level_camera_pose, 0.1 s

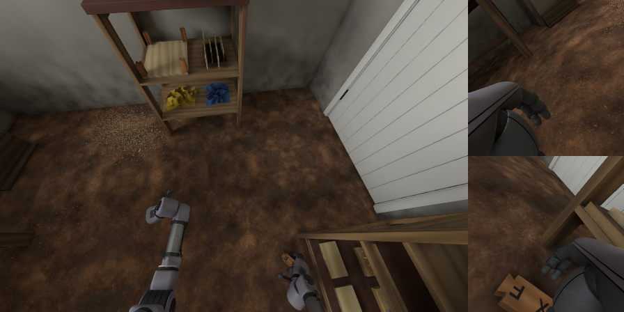R 328 1055 -137, 0 100 0, 65 0 76, 69, tips 15 5 124, 24 89 126, 5 89 125, -11 40 66, -27 37 60. L -385 876 106, 0 100 0, 99 0 13, 66, tips 15 -6 124, 24 -87 125, 5 -87 125, -11 -40 66, -27 -38 59. Base. Head 0 63. Camera 1107, 0 89 45, 100 0 0
R582764216500600500565500576069t500500500i500500500m500500500r500500500l500500500 L404719277500600500599500513066t500500500i500500500m500500500r500500500l500500500 B500500500 E500500

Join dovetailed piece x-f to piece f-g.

R582764216500600500565500576064t500503500i500498500m500498500 Lr500500499
